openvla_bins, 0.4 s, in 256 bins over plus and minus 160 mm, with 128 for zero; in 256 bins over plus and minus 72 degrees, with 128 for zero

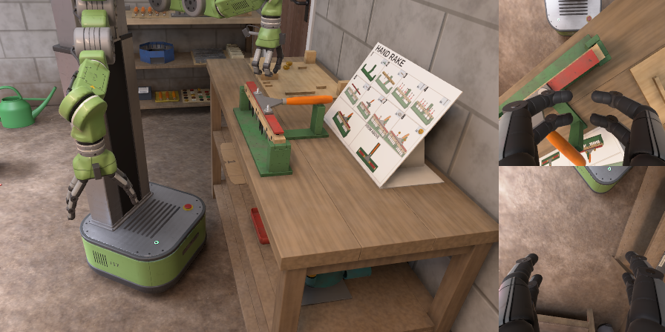R -359 90 975, -4 84 54, 90 -20 38, 126, tips 18 -74 147, 18 74 147, -18 74 147, -18 -74 147. L 58 -294 1280, -4 85 53, 43 -46 78, 24, tips 18 20 131, 18 -20 131, -18 -20 131, -18 20 131. Base. Camera 1399, 4 -84 -54

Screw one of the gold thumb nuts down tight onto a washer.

128 128 128 128 128 128 255 128 128 128 128 128 128 128 128 128 128 128 128 145 90 195 130 90 104 48 128 128 128 128 128 128 128 128 128 128 128 128 128 128 128
